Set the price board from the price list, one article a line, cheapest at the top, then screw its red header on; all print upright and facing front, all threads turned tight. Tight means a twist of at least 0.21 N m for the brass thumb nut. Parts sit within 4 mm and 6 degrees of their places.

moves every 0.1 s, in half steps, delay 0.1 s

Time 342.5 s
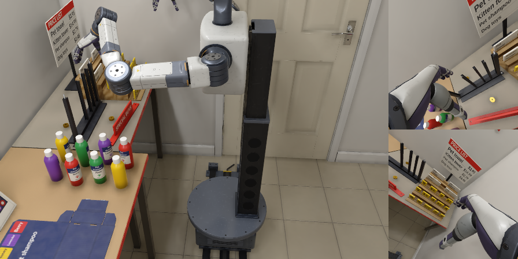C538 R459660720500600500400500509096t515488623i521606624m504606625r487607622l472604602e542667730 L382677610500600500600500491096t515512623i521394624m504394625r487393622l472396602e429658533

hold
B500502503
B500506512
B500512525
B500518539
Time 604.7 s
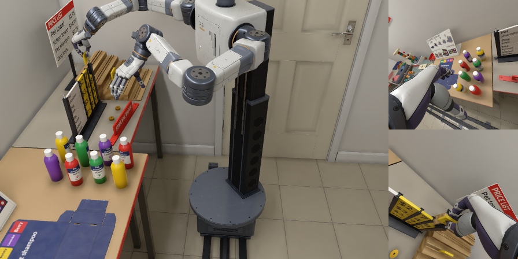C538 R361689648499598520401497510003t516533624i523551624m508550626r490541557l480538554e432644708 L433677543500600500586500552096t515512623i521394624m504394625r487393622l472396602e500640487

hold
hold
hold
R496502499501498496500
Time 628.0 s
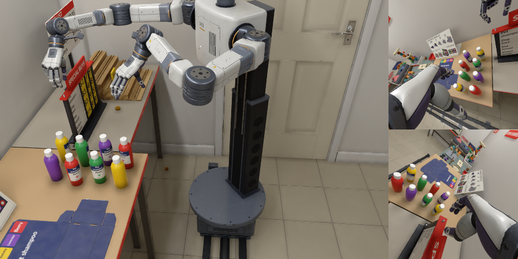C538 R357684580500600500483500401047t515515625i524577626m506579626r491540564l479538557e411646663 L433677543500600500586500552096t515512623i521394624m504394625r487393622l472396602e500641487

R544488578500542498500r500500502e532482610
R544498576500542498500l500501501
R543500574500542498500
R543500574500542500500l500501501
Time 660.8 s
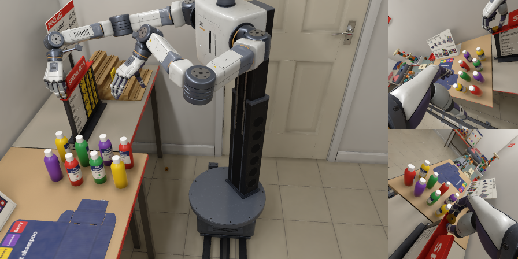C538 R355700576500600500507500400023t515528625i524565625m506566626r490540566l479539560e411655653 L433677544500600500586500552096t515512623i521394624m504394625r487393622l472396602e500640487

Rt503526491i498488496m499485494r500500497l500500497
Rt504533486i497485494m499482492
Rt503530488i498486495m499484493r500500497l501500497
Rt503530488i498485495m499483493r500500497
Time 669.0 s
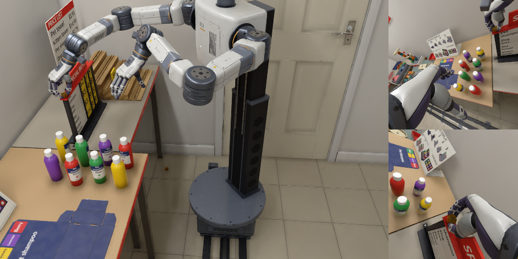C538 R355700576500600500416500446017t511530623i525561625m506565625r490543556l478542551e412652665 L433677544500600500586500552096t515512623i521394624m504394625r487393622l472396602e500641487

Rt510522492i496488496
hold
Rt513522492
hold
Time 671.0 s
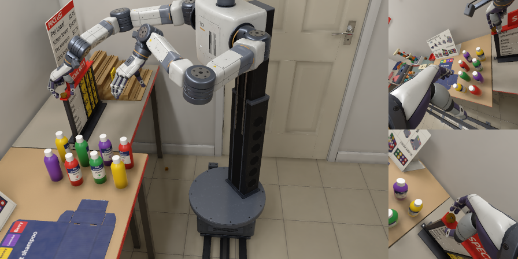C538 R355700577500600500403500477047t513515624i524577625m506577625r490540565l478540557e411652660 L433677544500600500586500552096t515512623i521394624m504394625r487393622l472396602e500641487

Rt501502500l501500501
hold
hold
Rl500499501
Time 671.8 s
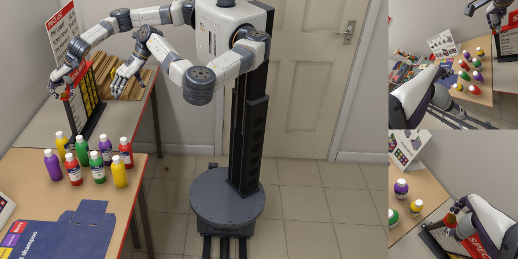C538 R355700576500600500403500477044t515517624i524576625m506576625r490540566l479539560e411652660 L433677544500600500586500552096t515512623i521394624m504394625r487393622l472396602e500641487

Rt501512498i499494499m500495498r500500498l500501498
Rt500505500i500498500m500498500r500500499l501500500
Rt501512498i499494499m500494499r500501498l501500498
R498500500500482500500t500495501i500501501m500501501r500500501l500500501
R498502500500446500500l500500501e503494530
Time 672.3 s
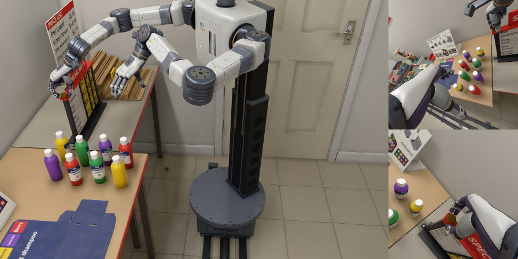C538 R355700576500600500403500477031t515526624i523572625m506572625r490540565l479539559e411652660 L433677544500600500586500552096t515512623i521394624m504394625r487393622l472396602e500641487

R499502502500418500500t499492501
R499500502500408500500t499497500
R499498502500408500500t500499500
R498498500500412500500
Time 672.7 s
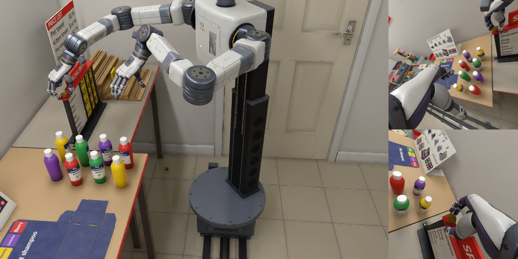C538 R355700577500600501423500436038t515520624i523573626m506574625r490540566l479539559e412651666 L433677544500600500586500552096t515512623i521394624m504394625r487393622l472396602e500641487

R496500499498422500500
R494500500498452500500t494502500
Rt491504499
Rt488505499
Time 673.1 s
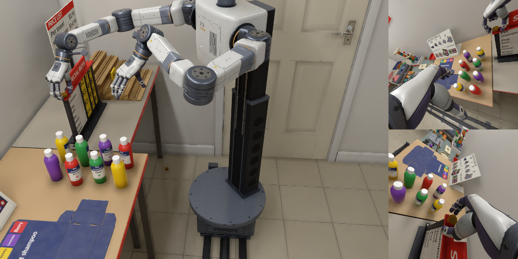C538 R356700576500600500463500407041t524517625i523573626m506574625r490540566l479539559e412654664 L434677543500600500586500552096t515512623i521394624m504394625r487393622l472396602e500641487

Rt487505499
Rt486505499i500496500m500498500
R489500505t490513500i500487500m500488500
R484502508t491513500
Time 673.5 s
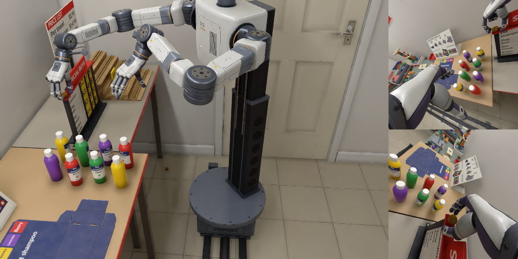C538 R356700576500600500464500407040t524518625i523572626m506573625r490540566l479539559e412654664 L434676544500600500586500552096t515512623i521394624m504394625r487393622l472396602e500641487

Rt491514499m500493500
R485504506t491514496i499493497m500495497r500500499
Rt492530490i498486494m499489494r500500497l500500498
Rt494542482i497480491m499482491l501500497
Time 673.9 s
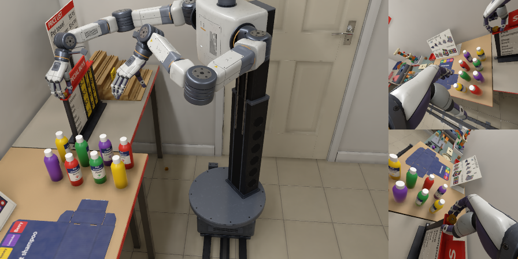C538 R355700576500600500464500407029t526520626i524564626m506566626r490540566l479539559e412654663 L434676543500600500586500552096t515512623i521394624m504394625r487393622l472396602e500641487

Rt494540483i497480492m499483492r500500497
Ri496480492m500483492r500500497l501501497
Rr500500497
Ri495482493r500500497l500500498
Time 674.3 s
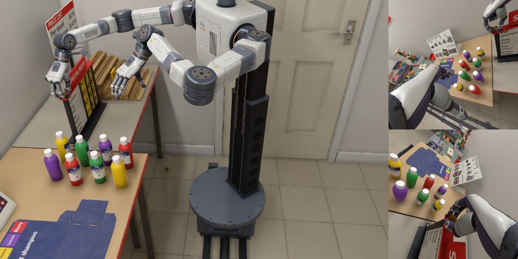C538 R355700576500600500465500406012t526534622i525559624m506563624r490540562l479539556e412654663 L434677543500600500586500552096t515512623i521394624m504394625r487393622l472396602e500641487

Rt494528487i496483493m498484493r500500497l500500498
Rt494525489i497484494m498486494l500500498
Rt493522491i497486495r500501498l500501498
Rt493520492i497487495m500488495r500501498
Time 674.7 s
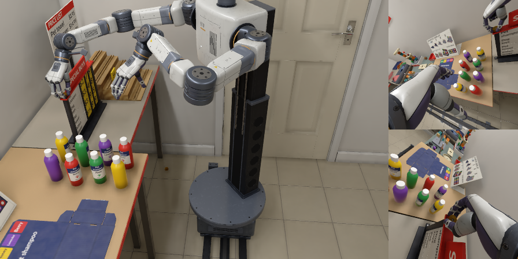C538 R355700576500600500466500406012t526534622i524559625m505562624r490540559l479540553e412654663 L434676543500600500586500552096t515512623i521394624m504394625r487393622l472396602e500641487

Rt493518493i497488495m500489495l500501499
Rt495512496i498492497m500493497
Rt499503499i499498499m500498499r500500501
Rt500499500i500501500m500501500l500499501
Rt500497500i500503500m500503500
Rt497494500i500507500m500507500r500500501
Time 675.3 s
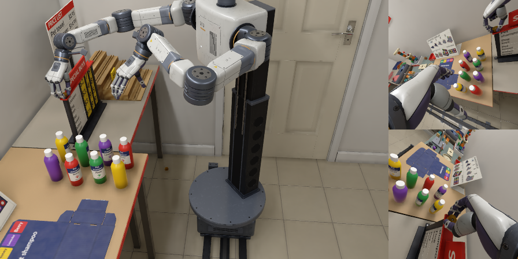C538 R355700576500600500465500406015t527533623i525562626m505564624r490541558l478541552e412654663 L434677543500600500586500552096t515512623i521394624m504394625r487393622l472396602e500641487

Rt492490501i499509499m500509500r500499504l501499504
Rt489489501i499509499m501505500
Rt488490502i499504500m501502501r500499503l500500502
Rt488492501r500500502l500500502
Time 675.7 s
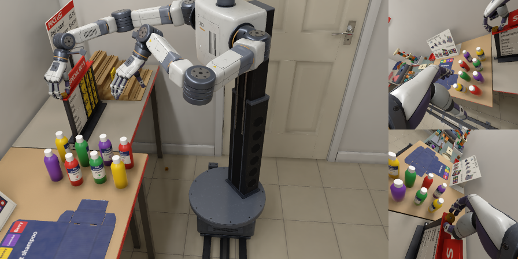C538 R354700577500600500465500407033t521524623i524573625m506572624r490540561l479539556e412654663 L433677544500600500586500552096t515512623i521394624m504394625r487393622l472396602e500641487

Rt491495500i500498500r500500502
R497502505500506498500t494498500r500500502l501499502
R497502505500526498500i500499500r500500502l500500502
R499502504500546500500t498500500
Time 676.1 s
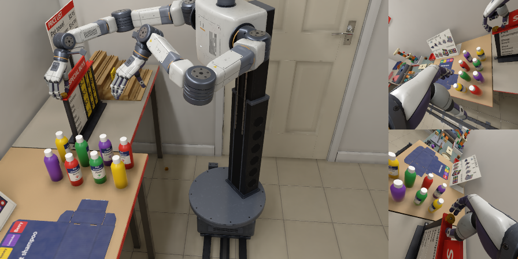C538 R354700577500600500463500407040t511517625i524573625m506572625r491539564l479539558e412654663 L433677543500600500586500552096t515512623i521394624m504394625r487393622l472396602e500641487

R500502502498556500500t500501500e500482518
R502500500498552500500t502502500r500501501
R502500500498532500500t504502500
R501502498500512500500t505502500
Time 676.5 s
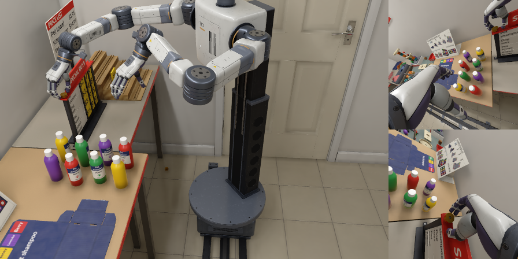C538 R354700578500600500435500424039t509518624i524572625m506572625r491540565l478539559e412651666 L433677544500600500586500552096t515512623i521394624m504394625r487393622l472396602e500641487

Rt504502500
Rt504502500
Rt503504500i500498500m500497500
R503502497t502513500i500488500m500488500
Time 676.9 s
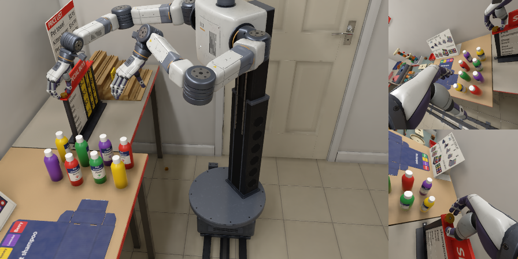C538 R354700577500600500431500428037t513520624i524572625m506572625r491540566l478539559e412651666 L433677544500600500586500552096t515512623i521394624m504394625r487393622l472396602e500641487

R507502494
R507502496t501503499i500499499m500498499
Rt502514495i498494497m500496497r499500499l501500499
Rt505528489i497487495m499489494r500500497l501500497
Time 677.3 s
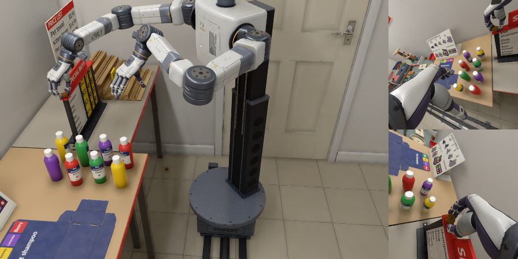C538 R354700577500600500431500428022t514528625i524566626m506563626r491540566l478539559e412651666 L433677544500600500586500552096t515512623i521394624m504394625r487393622l472396602e500641487

Rt506536483i497480493m499483491r500500497
Rt505534484m499484492r500500497l501500497
Rt504527490i498483495m500487495r500500497l501501498
Rt504529488i498482494m500486494r500500497l500500498
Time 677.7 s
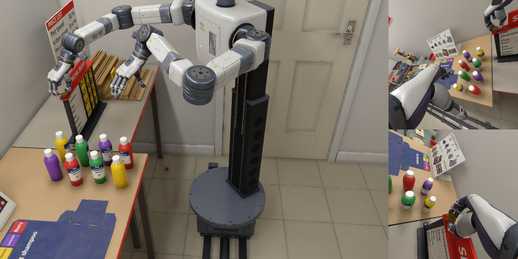C538 R355700577500600500431500428018t515531623i524566625m505562624r490540563l479539556e412651667 L433677544500600500586500552096t515512623i521394624m504394625r487393622l472396602e500641487

Rt505533485i497480493m500485493r500500497l500500498
Rt505535483i497480492m500484492r500500497l500500498
Rt505535484i497480493l500501498
Rt505534484m501485493r500501498
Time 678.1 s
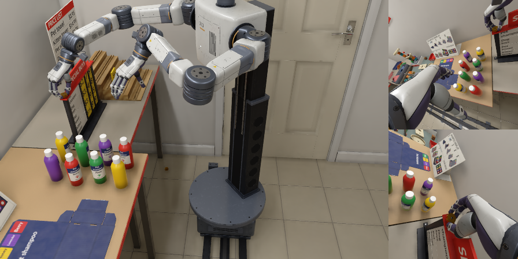C538 R355700577500600500431500428017t515531623i524565625m505561624r491540559l479540553e412651667 L433677544500600500586500552096t515512623i521394624m504394625r487393622l472396602e500641487

R501500498500504500500l500501499
R501500496500516500500t504533485i496481493m500486493l500501499
R503500495500528500500t503532486i496482494m499486494r499501499
R503500497500534500500t504531487m499487494l500501499
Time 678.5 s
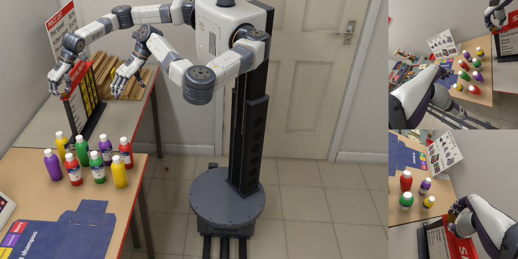C538 R355700577500600500426500433017t514531623i525564625m506562624r491541557l478541552e412651667 L433677544500600500586500552096t515512623i521394624m504394625r487393622l472396602e500641487

R501500498500532500500t506530487i496484494r499501499
R500500498500520500500t507526490i496486495m500488495r500501499
Rr500502499
R500500500t510526490
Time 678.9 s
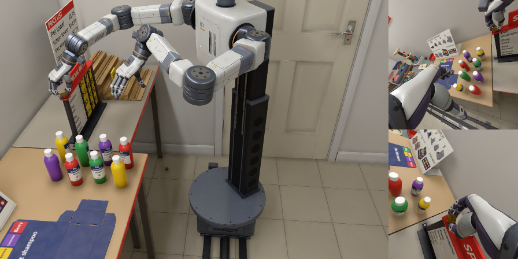C538 R355700577500600500416499446017t510531623i525564625m506563625r490542556l478542551e412651665 L433677544500600500586500552096t515512623i521394624m504394625r487393622l472396602e500641487

Rm499487494
hold
R500500500500512500500t510528489i497485495
R500500500500526500500
R500500500500526500500t511529488i497484494
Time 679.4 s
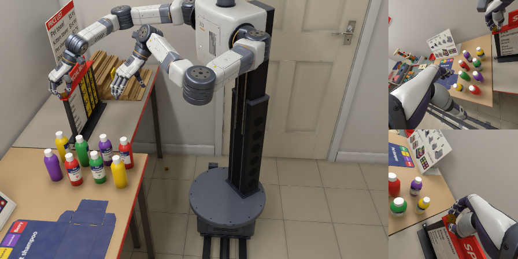C538 R355700577499600500413499451017t511531623i524564625m505562624r490543556l478542551e412651665 L433677544500600500586500552096t515512623i521394624m504394625r487393622l472396602e500641487

R501500498500514500500
hold
hold
Rt518527488
R501500498t519527488
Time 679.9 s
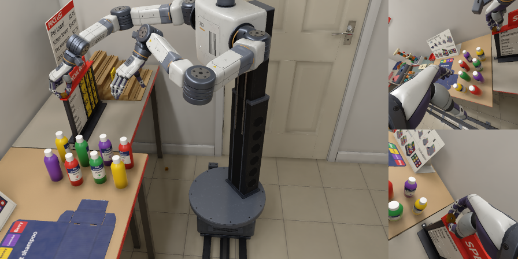C538 R355700577499600500409499459016t511532623i524564625m505561624r490543556l478542551e412651664 L433677544500600500586500552096t515512623i521394624m504394625r487393622l472396602e500641487

Rt519527488
hold
Ri497483494m500489495
hold
Rt510529488m500490496
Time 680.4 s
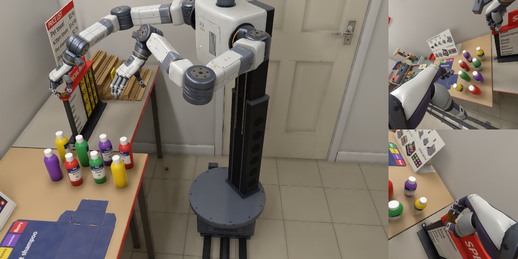C538 R355700577499600500409499458018t520530624i524565625m506561624r490543556l478542551e412651664 L433677544500600500586500552096t515512623i521394624m504394625r487393622l472396602e500641487

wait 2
R501500496500518500500
R501500496500530500500
R503500495500526500500
hold
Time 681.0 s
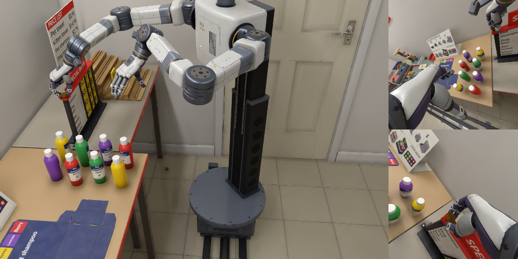C538 R355700577499600500405499469018t519530624i524564625m506561624r490543556l478542551e411651662 L433677544500600500586500552096t515512623i521394624m504394625r487393622l472396602e500641487

R501500496
hold
hold
Rt508515495i498491497m500495498
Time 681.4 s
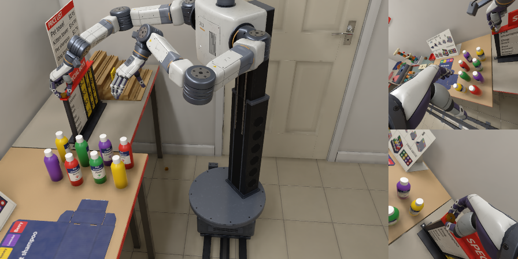C538 R355700577499600500404499471018t519530624i525565625m506561624r490543556l478542551e411651662 L433677544500600500586500552096t515512623i521394624m504394625r487393622l472396602e500641487

Rt499500500i500499500m500500501
Rt500498500i500502500m500502500
Rt500496500i500504500m500504500
Rt501490500i500511500m500511500r500499502l500499501
Rt499487500i500511500m500514500r500496504l501497503
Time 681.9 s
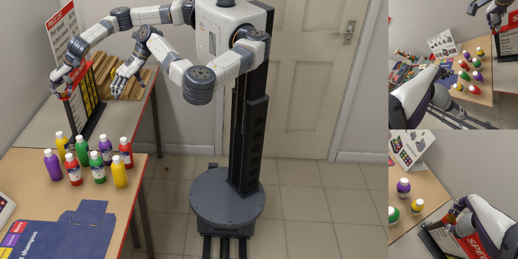C538 R355700577499600500404499471026t518526624i525568625m506565625r490543556l478542551e411651661 L433677544500600500586500552096t515512623i521394624m504394625r487393622l472396602e500641487

Rt498492500i499506500m500510500r500499505l500499504
Rt498497500m500504500r500499503l500499503
Rt498501500r500501504l500501504
Rl501499504
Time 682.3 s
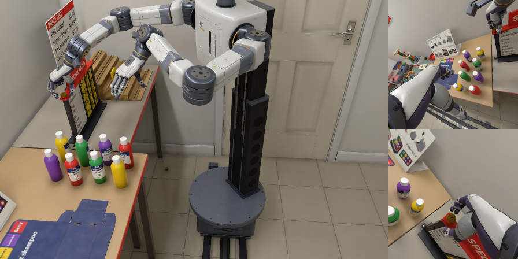C538 R355700577499600500404499472045t516516624i524576625m506577625r490541561l478540555e411651661 L433677544500600500586500552096t515512623i521394624m504394625r487393622l472396602e500641487

Rr500501503l501499504
Rr500500502
hold
Rr500499501
Rr500499501
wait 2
R502468500t500495500i500505500m500504500 L510512508500508500500
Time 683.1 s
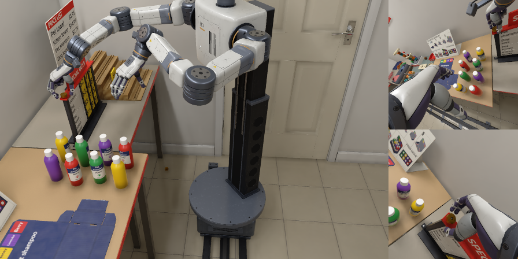C538 R355700577499600500404499472044t515517624i524576625m506577625r490540566l479539559e411651661 L433677544500600500586500552096t515512623i521394624m504394625r487393622l472396602e500641487

R507440502500502498500e497466503 L520524516500516500500
R538432513500504500500m500504500 L528532522500522500500e514514490
R573452527500504500500 L531534523500524500500e519514485
R599480541502506500500 L531534523500524500500
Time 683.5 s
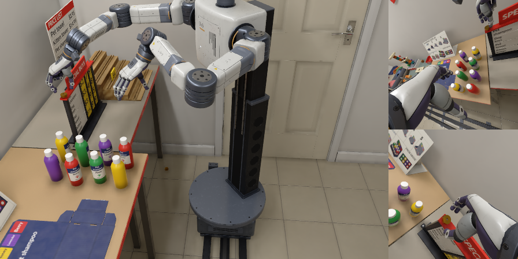C538 R357691577500600500404500473053t515513624i524581625m506581625r490540566l479539559e411646663 L436681546500600500590500544096t515512623i521394624m504394625r487393622l472396602e502643486

R607502547501508498500 L529536526500524500500
R605524556500510498500 L529536524500524500500
R596538563500510498500 L529536524500526500500
R579552575500514498500 L529536524500526500500
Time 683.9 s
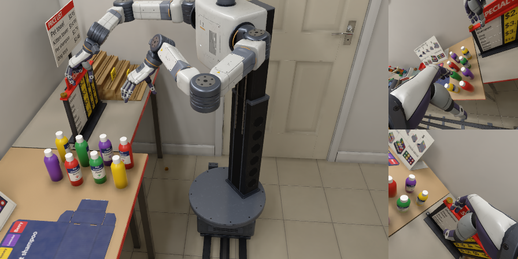C538 R377690586499600500403499478054t515513624i524581625m506582625r490540566l479539559e414645675 L442687551500600500596500528096t515512623i521394624m504394625r487393622l472396602e505646484

R562562583501516498500 L529536524500524500500
R546572592501518498500 L529536524500524500500
R537576592502516500500 L529534524502524500500
R532578593500518500500 L531536523502524500500
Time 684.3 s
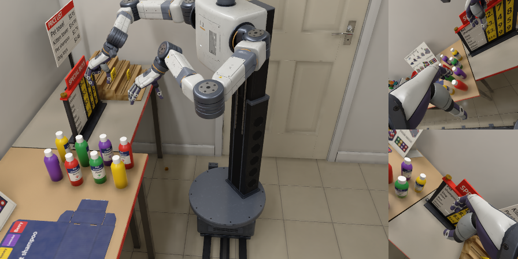C538 R390701602500600500401500488054t515513624i524581625m506582625r490540566l479539559e420650689 L448694556500600500599500511096t515512623i521394624m504394625r487393622l472396602e508651483

R533574591500518500500 L531534523500524500500
R534570593500518500500 L531534523500524500500
R534568595502518500500 L528534522500524500500e511512495
R535564598501520498500 L529536524500524500500
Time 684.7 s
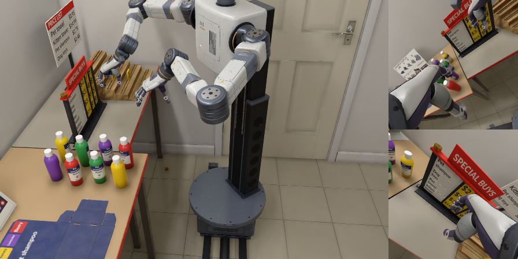C538 R397716620499600500400499500054t515513624i524581625m506582625r490540566l479539559e429652703 L454701560500600500600500495096t515512623i521394624m504394625r487393622l472396602e511655482

R537558600500520498500 L529536524500526500500
R540550603500522500500 L529536524500526500500
R545546606500522500500 L531534523500524500500
R545538606500524500500 L528532522500522500500
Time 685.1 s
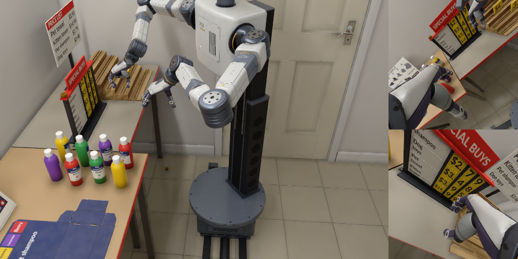C538 R404728640500600500401500514054t515513624i524581625m506582625r490540566l479539559e440649714 L459709565500600500597500477096t515512623i521394624m504394625r487393622l472396602e513659481

R546534608500524500500 L523528519500520500500
R545528606500524500500 L513518511
R548526608502524500500
R548526610502524500500e555460530
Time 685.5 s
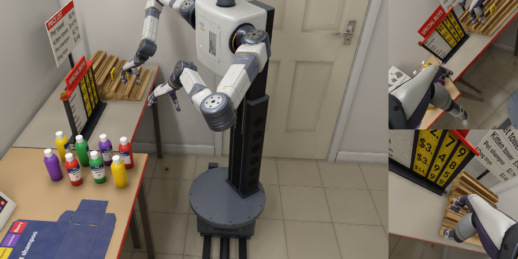C538 R413735662499600500404500530054t515513624i524581625m506582625r490540566l479539559e451641723 L464714569500600500594500465096t515512623i521394624m504394625r487393622l472396602e515662481

R548524608500524500500
R539520591500522500500 L500500500
R533516574500518498500
R519510543
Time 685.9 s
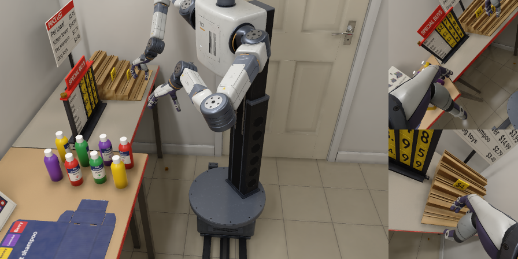C538 R422739682499600500411499545054t515513624i524581625m506582625r490540566l479539559e461633728 L464714569500600500594500465096t515512623i521394624m504394625r487393622l472396602e515662481

R506504517
hold
hold
B501500499
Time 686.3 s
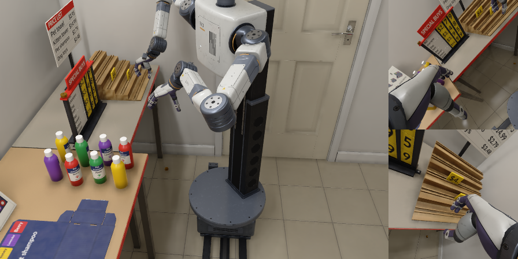C538 R425741688500600500412500548054t515513624i524581625m506582625r490540566l479539559e463631729 L464714569500600500594500465096t515512623i521394624m504394625r487393622l472396602e515662481

B502501491
B503504476
B505508459
B507511445
